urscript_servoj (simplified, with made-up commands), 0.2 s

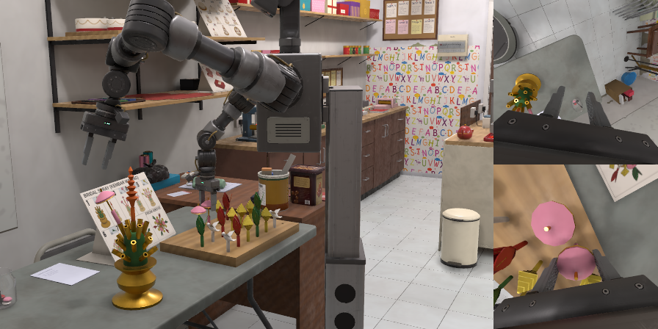R joints 70 60 -121 71 -41 4 56, 429 -578 132, 0 0 -100, 77 -64 0, 62. L joints 124 40 -124 116 -73 0 102, 535 344 496, 28 16 -95, 81 50 32, 41. Torso joints 932. Base. Camera -47 1760 769, 13 -97 -19, -99 -13 -2
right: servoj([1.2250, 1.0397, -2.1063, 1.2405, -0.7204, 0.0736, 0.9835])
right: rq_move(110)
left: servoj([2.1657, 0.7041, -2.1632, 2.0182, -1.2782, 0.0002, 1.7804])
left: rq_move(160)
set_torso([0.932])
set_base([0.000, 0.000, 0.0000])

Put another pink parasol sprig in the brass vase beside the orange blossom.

right: servoj([1.3305, 1.0915, -2.1370, 1.3379, -0.7832, 0.0543, 0.9999])
right: rq_move(133)
left: servoj([2.1639, 0.7054, -2.1640, 2.0199, -1.2770, -0.0027, 1.7810])
set_torso([0.933])
set_base([0.000, 0.000, -0.0004])
